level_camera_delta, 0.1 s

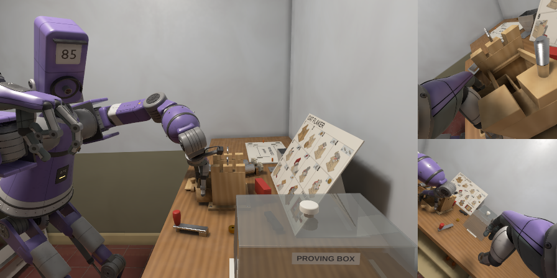R -281 119 439, 21 98 2, 97 -21 9, 38, tips 15 20 124, 24 73 125, 6 73 125, -10 41 66. L -37 386 832, 1 100 -1, -5 -1 -100, 92, tips 14 11 123, 21 -99 126, 4 -93 126, -13 -92 122. Base. Camera 437, -1 25 97, 100 6 0

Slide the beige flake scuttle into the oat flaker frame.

R500500500500500500501t500500500r500500499 L500500500500500500485t501492501i499503501m500502500r500500500 B500500500
